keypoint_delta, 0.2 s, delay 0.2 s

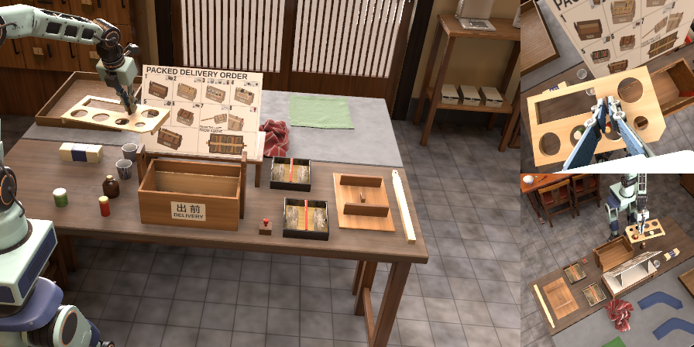R -373 778 1447, 9 94 33, 96 0 -27, 7. Base. Camera 1931, 3 58 82, 100 -5 0

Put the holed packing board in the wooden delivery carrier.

R512500497504500499492500503 B500500500
